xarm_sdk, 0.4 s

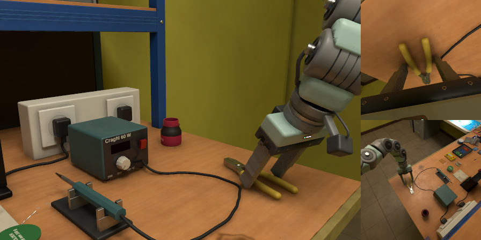R 483 -147 18, -15 -49 -86, 96 -29 0, 66. Base. Camera 982 120 269, -70 -67 -26, -69 72 0
arm.set_servo_cartesian([483.3, -147.5, 18.4, -179.9, 30.8, 73.3])
arm.set_gripper_position(512)
base.move(0.0, 0.0, 0.0)

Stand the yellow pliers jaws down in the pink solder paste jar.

arm.set_servo_cartesian([483.4, -147.4, 18.6, -179.9, 30.8, 73.3])
arm.set_gripper_position(332)
